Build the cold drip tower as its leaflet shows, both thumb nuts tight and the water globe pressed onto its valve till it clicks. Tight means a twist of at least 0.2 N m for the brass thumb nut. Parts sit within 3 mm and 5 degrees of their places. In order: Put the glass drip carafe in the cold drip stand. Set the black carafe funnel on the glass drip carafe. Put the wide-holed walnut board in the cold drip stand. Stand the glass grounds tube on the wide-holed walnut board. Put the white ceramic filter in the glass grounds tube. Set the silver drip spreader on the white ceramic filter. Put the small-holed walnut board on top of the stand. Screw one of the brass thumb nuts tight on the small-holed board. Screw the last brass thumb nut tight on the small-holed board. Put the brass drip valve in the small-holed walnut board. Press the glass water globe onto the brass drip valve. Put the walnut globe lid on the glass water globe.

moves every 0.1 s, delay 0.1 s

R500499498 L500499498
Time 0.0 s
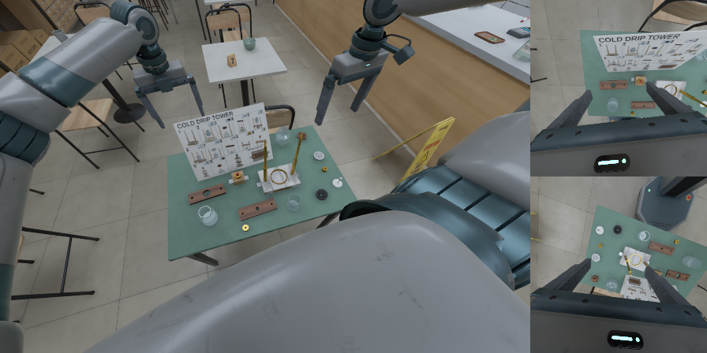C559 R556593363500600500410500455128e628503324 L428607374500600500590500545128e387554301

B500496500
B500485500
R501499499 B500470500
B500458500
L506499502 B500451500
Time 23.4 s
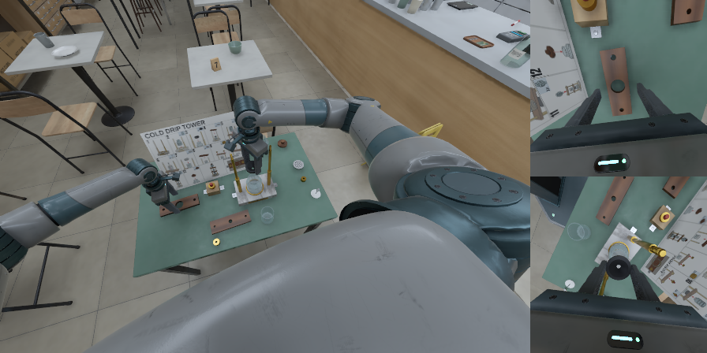C559 R488649352500600500432500573056e572590360 L398691331500600499535499406085e361591261

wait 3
R501499499
hold
hold
R501505499
R501513498
R501526498
R500537499
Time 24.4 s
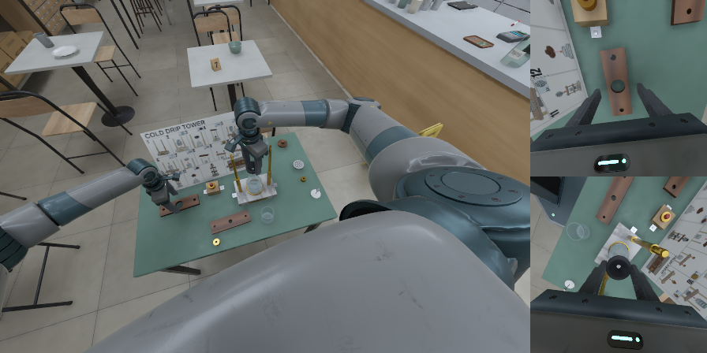C559 R488650352500600500432500573056e572591360 L398691331500600499535499406085e361591261

R500541499
R500539499
R500531499
R500523498
R501516499
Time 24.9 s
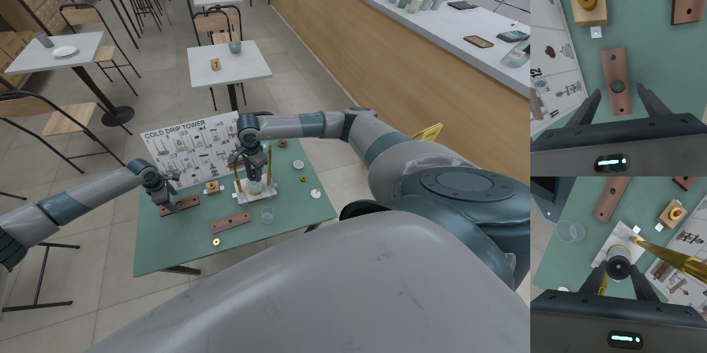C559 R488665352500600500432501573056e573597356 L398691331500600499535499406085e361591261

R501512499
R501507500
hold
hold
hold
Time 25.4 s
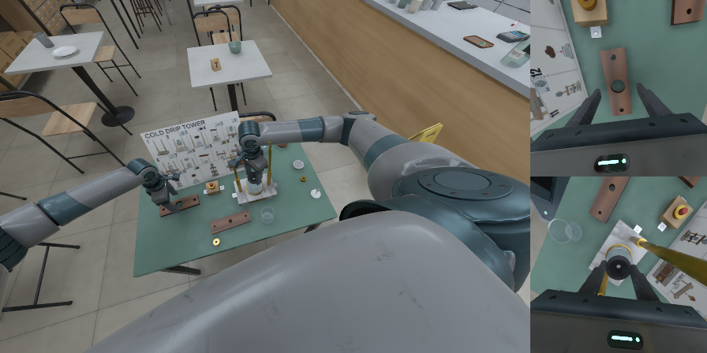C559 R488670352500600500432500573056e573599355 L398691331500600499535499406085e361591261

R501500500500500500516 L501502500
L502506501
L503513501
R500499499 L502518501
L502519500
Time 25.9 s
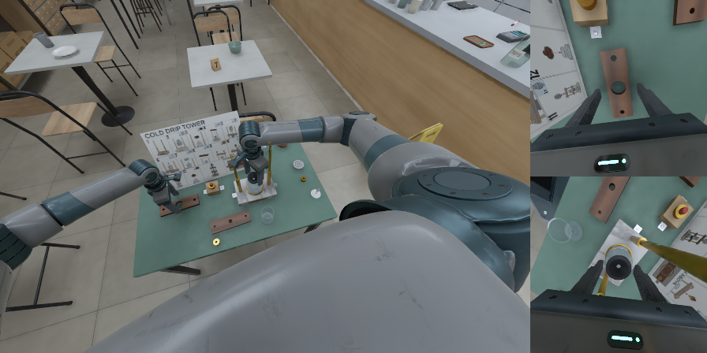C559 R488670352500600500432500573072e573599355 L398694332500600499535499406085e362592262

L501515499
L501509499
hold
hold
L500500499501500500460
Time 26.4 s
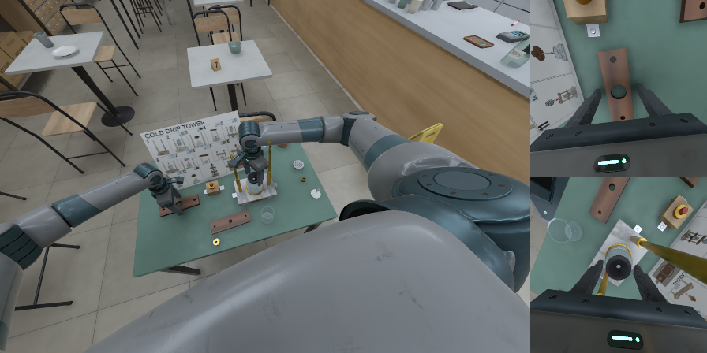C559 R488670352500600500432500573072e573600355 L398698332500600499535499406085e364595262

L500500499501500500460
L500500499500500500460
hold
hold
L500499500500500500477
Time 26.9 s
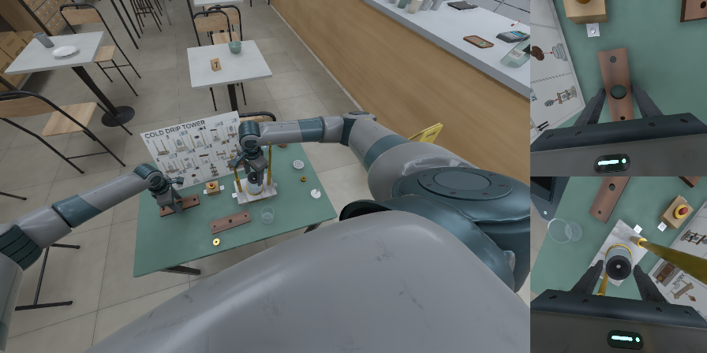C559 R488670352500600500432500573072e573600355 L398699332500600500535500406057e364595262

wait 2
R501498499 L500497499
R501491499 L501489499
R501481499 L501478499
R500466499 L502461500
R501454498 L504445500e486471502
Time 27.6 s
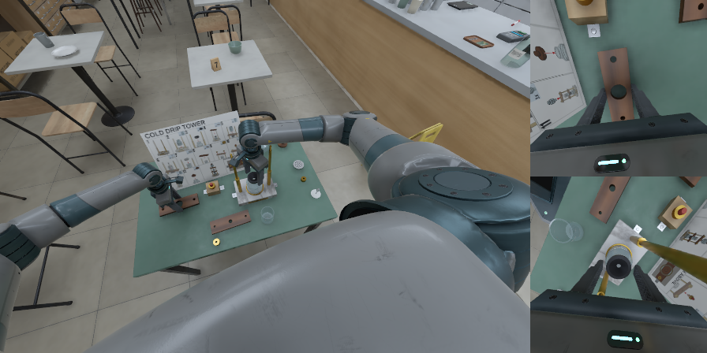C559 R488668352500600500432500573072e573599356 L398697332500600500535500406057e363594262

R503448492 L507433501
R507449484500501499495 L510426501
R516466468500502499500 L515425502500501500500
R526485453500503499493 L519424503
R536503445500504500500 L523425504
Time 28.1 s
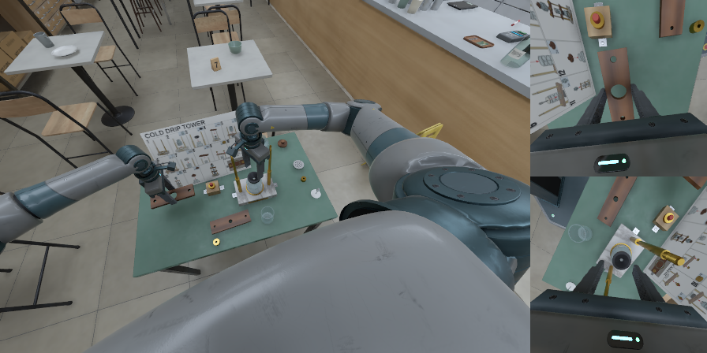C559 R490650348500600500432500574067e574592359 L401672332500600500535500406057e358582262

R543515445499505500494 L527426505499501500500e502465520
R550523453499506500500 L532429505e506466524
R555529461499506500494 L536431507499501500500e510466528
R559532473499507500500 L541434508e515468532
R563533485500507500495 L545437509
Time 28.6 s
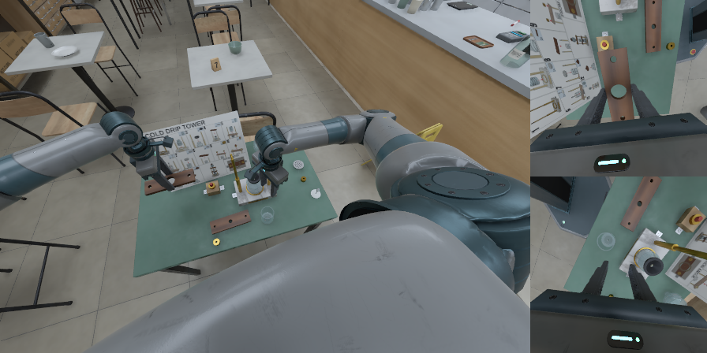C559 R506656329500600500438499578048e587597352 L411644335500600500534500406057e358569269

R564533499500507500500 L549440510500502500500
R564533510500507500495 L553444510
R564531520500507499500 L557449512500502500500
R562529527500507499500 L561454512
R561526533500506500500 L564460513500502500500
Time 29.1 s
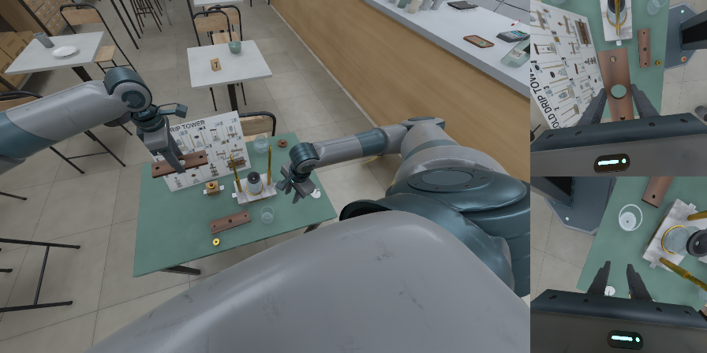C559 R530669329500600500445500584038e614591340 L430621339500600500533500405057e366557283

R560524537500506500500 L567465514500502500500e548478542
R560520537501506500500 L569472515500502500500
R558516534501506500500 L572478515
R549511525501505500500 L573488515500502499500
R538506516501504500500 L574496515501502499500
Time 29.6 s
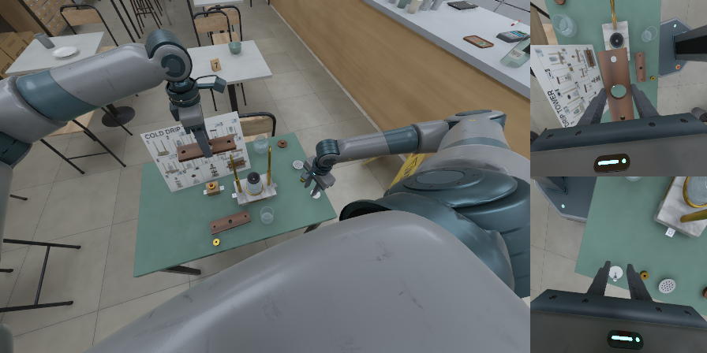C559 R553679342500600499453501588038e630578330 L456609345500600499530500405057e385550300

R523502508 L572508514501502499500
R512500503 L566516513501502500500
R504499500500501500500 L550521509
L533520506
L517515502
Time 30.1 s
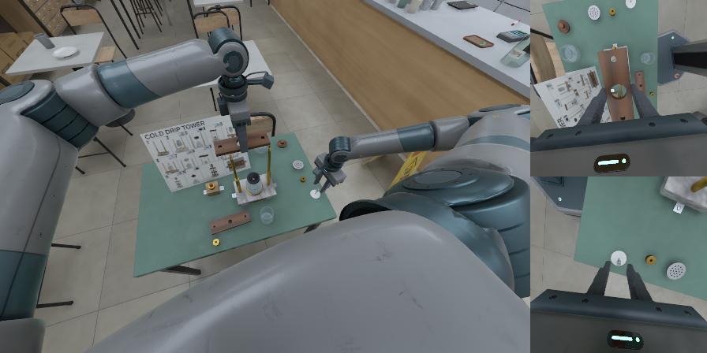C559 R563681347500600500456500590038e634573326 L483612351499600499528499404057e408552311

L507508500
hold
hold
hold
L500504499
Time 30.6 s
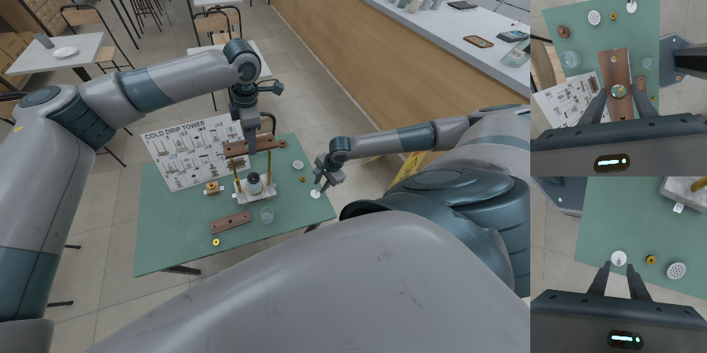C559 R563681347500600500456500590038e635573326 L487616352500600500528500404057e412554313

L499509498e500502500
L499514498e501507500
L499515498e501507500
L500517499
L499519499
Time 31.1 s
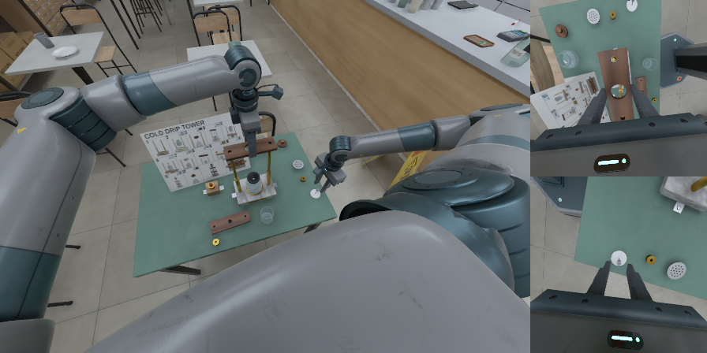C559 R563681347500600500456500590038e635572326 L487620352500600500528500404057e412555312

L499521499
L499522498
L500526498
L500531499
L500540498
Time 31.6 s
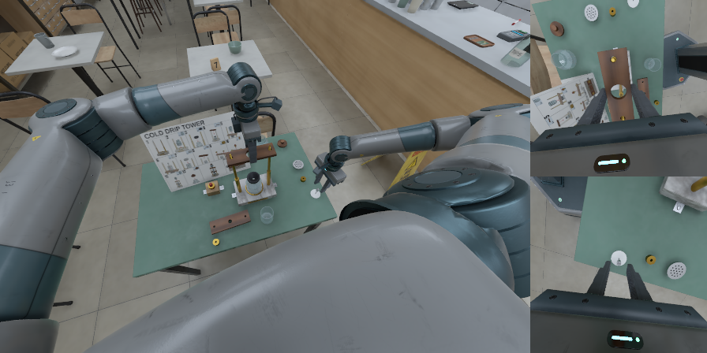C559 R563681347500600500456500590038e635572326 L487629352500600500528500404057e412560312

L500547499
L500552498
L500553498
L500550498
L500544499e506525495
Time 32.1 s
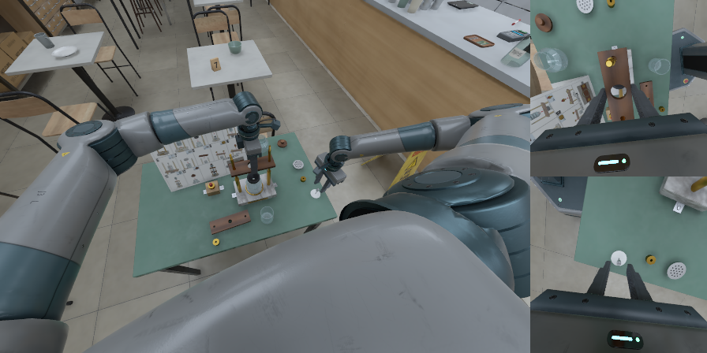C559 R563681347500600500456500590038e635572326 L487648352499600499528500404057e414571311

L500534499e505518496
L500525499
L500517499
L500513498
hold
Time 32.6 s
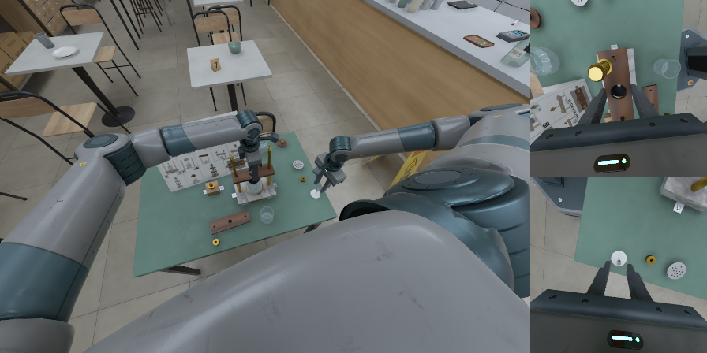C559 R563681347500600500456500590038e635572326 L487660352500600500528500404057e415579309

hold
hold
L499501499500500500515
hold
hold
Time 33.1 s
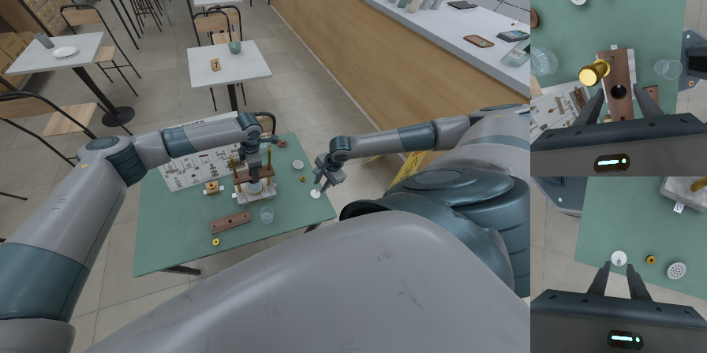C559 R563681347500600500456500590038e635572327 L487662352500600500528500404072e415580309

hold
L500497498
L500491498
L500483498
L501468495
L504456489500500500504
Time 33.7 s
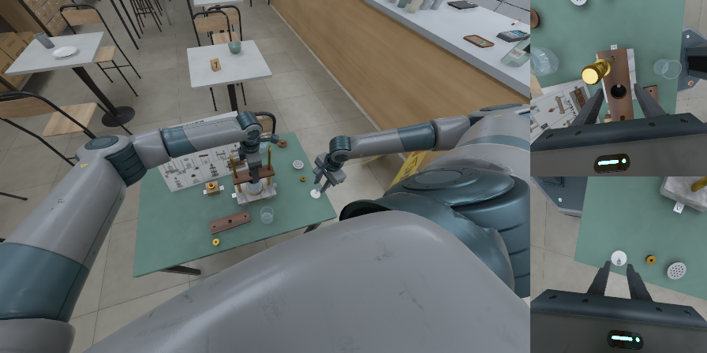C559 R563681347500600500456500590038e635572326 L487660352500600500528500404072e415579309

L509450476
L514454463500500500504e494477504
L518469450
L521488443
L521510442
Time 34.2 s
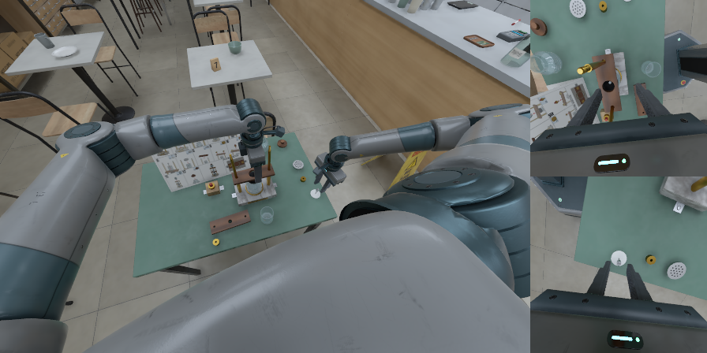C559 R563681347500600500456500590038e635572326 L491644343500600501528501404080e413571310

L520527445
L518541451
L516550457499500500503
L513555465
L511555471
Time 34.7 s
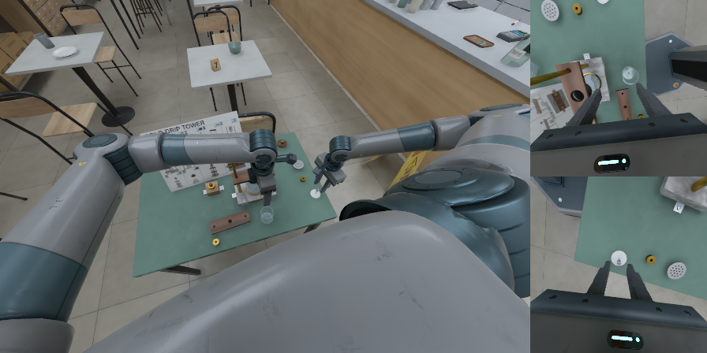C559 R563681347500600500456500590038e635572327 L499654323500600500528500404083e415580309

L507546479
L505534485
L502520491
hold
hold
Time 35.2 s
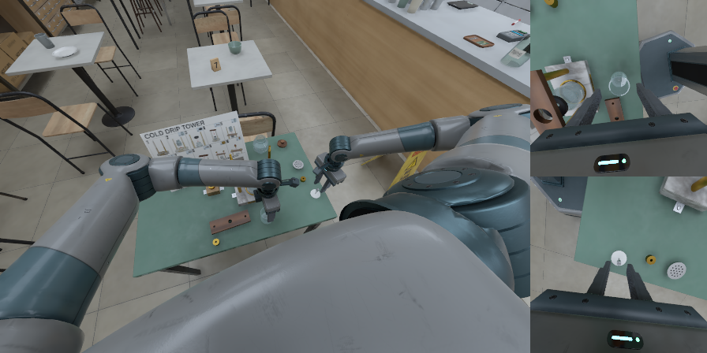C559 R563681347500600500456500590038e635572327 L502671315500600500528500404083e419592305

hold
hold
L499505499
L499512500
L499522500
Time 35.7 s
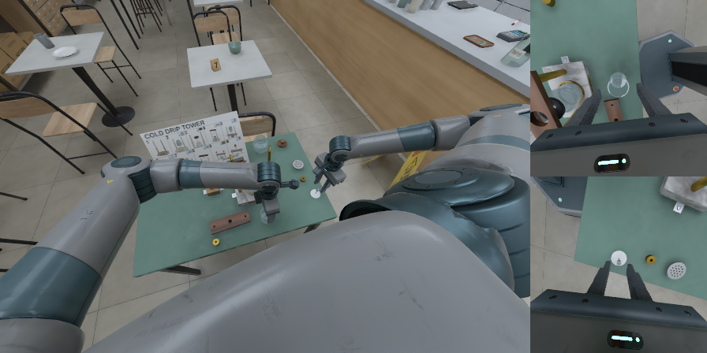C559 R563681347500600500456500590038e635572327 L502673315500600500528500404083e419592305

L499528499e504513495
L500529498e504513495
L500524499
L500515499
hold
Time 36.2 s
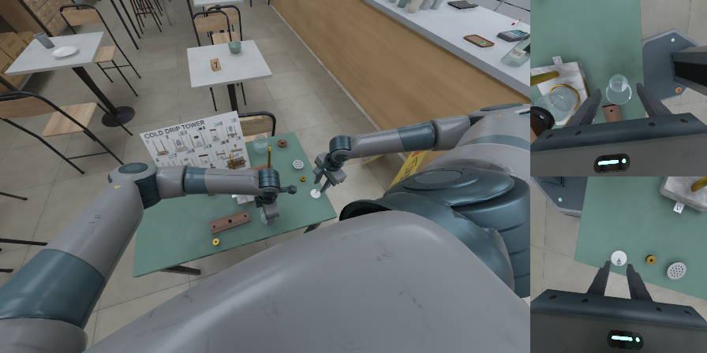C559 R563680347500600500456500590038e635572327 L502683315500600499528500404083e420597303

hold
L500500499501501500460
L499500499500500500460
L499499499500500500474
L499499499
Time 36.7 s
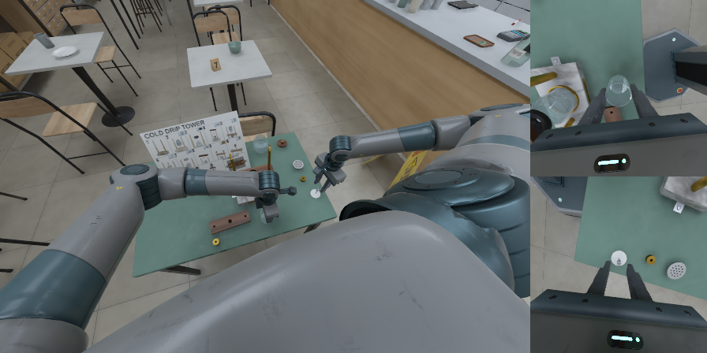C559 R563680347500600500456500590038e635572327 L502684315500600500527500404055e420598302

L499498499
L500492499
L500483499
L499467502
L498452505
L495441510
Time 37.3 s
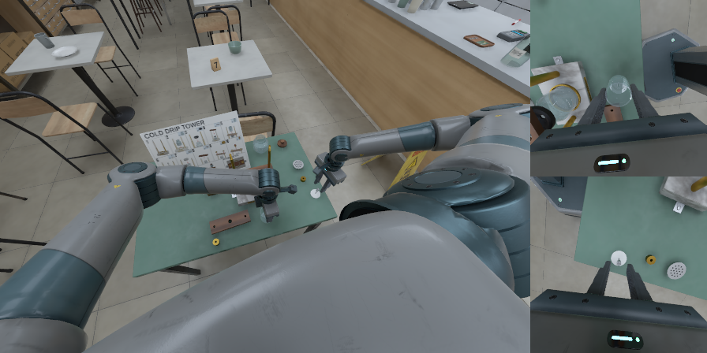C559 R563680347500600500456500590038e635572327 L502680315500600500528500404055e420596303

L492436516
L489436523
L487437529
L485441535e490457511
L483445540
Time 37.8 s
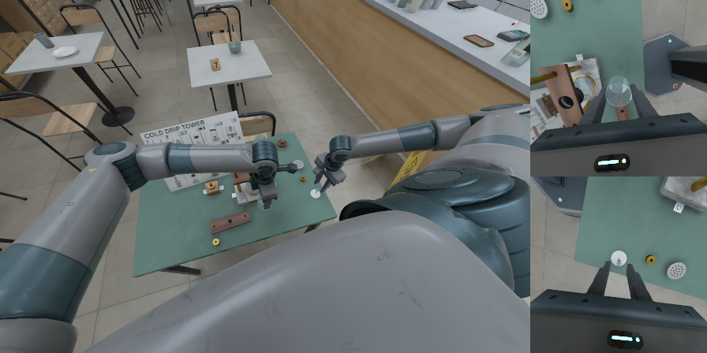C559 R563680347500600500456500590038e635572327 L499657322500600500528500404055e416582308

L481452546
L479458551
L477470554
L477481553
L481494542
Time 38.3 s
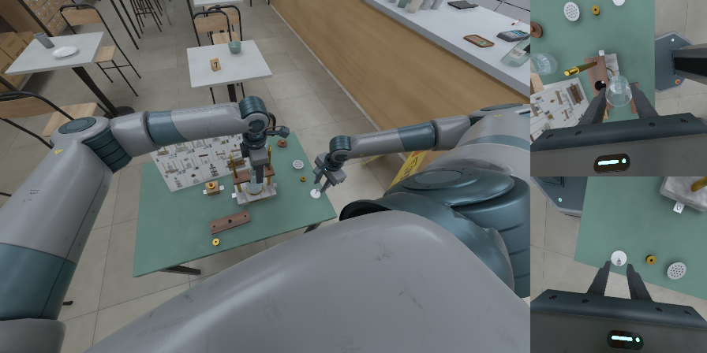C559 R563680347500600500456500590038e635572326 L492639340500600499528499404055e412568311

L487504527
L493506513
hold
hold
hold
